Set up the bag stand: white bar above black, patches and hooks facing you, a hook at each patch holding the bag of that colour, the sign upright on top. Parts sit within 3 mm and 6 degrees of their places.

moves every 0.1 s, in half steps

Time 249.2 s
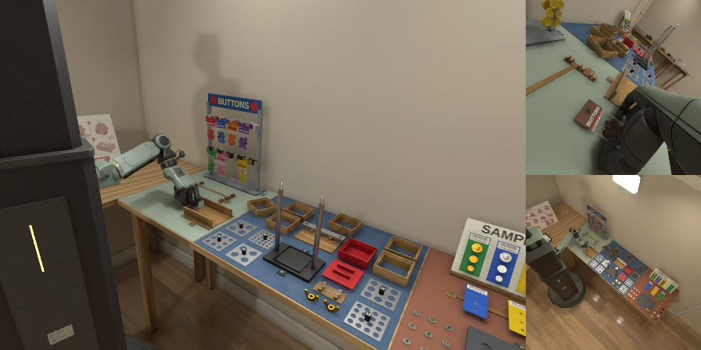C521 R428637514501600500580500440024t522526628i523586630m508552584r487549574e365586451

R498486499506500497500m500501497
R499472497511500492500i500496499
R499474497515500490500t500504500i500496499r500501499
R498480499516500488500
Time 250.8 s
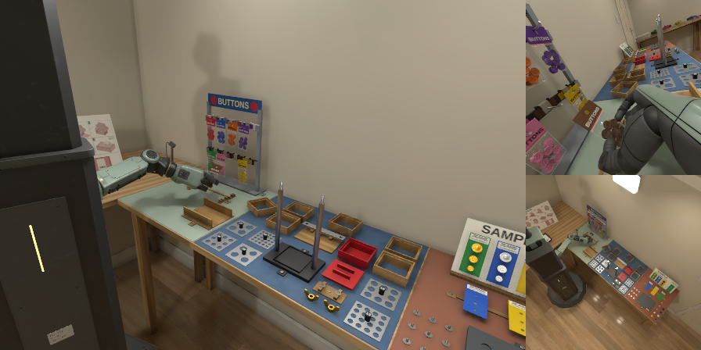C521 R451620536552552568579500439024t522527629i522585631m508554576r486552568e359590437

R539494537524500481500
R523496521516500488500
R510498510510500494500
R504500502504500497500
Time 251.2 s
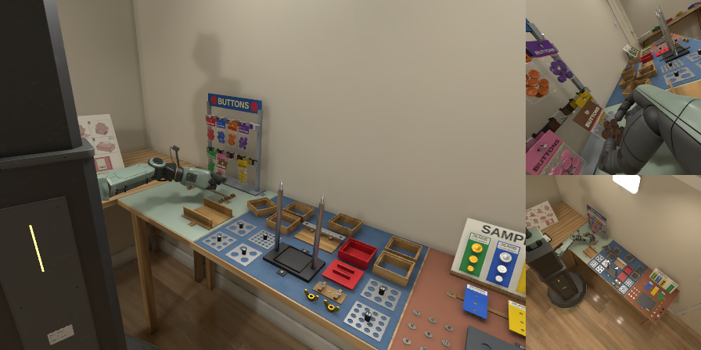C521 R457618543557536574579500439024t522527629i522585631m508554576r486552568e361589442

hold
hold
R506486510
R513476518
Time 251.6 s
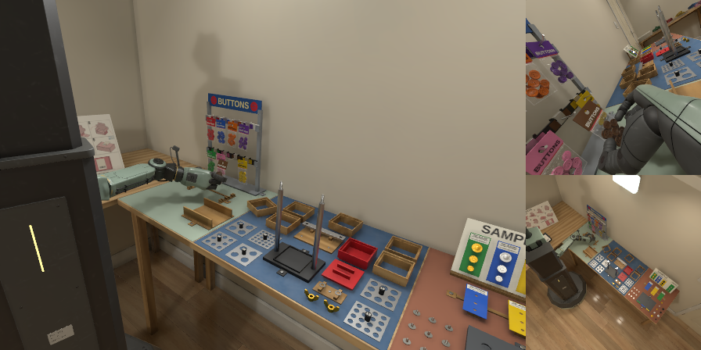C521 R458617543557536574579500439024t522527629i522585631m508554576r486552568e362589443

R518482526501500498500
R520498527505500496500
R516504520507500495500
R511506513507500495500
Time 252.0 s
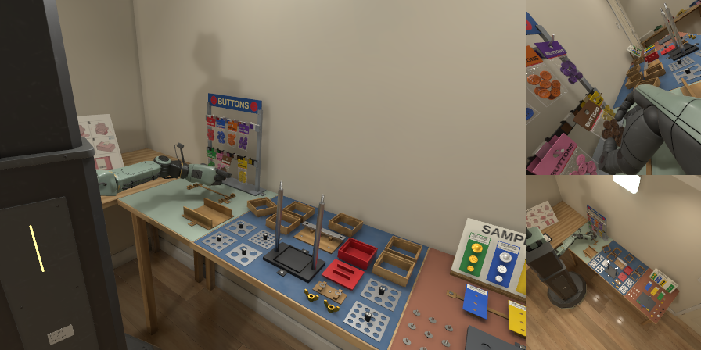C521 R462615549558532575579500439024t522527629i522585631m508554576r486552568e365587448

R508506511507500495500
R508506511507500495500
R509506509508500493500
R509506509508500493500
